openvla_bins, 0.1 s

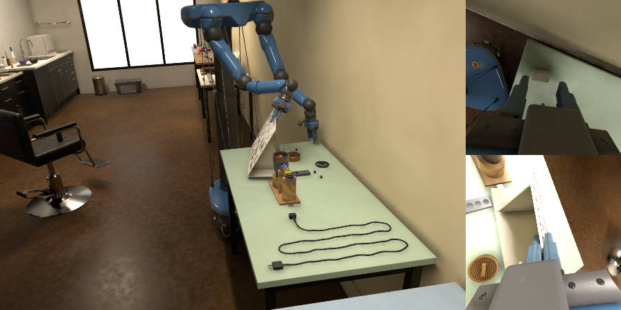R 223 -189 1966, -45 89 -4, -88 -46 -10, 7. L 515 -111 2305, 18 88 43, 33 36 -87, 48. Base. Camera 886, -5 -92 -40

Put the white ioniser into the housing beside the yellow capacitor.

128 128 128 128 128 128 0 128 128 128 128 128 128 129 128 128 128
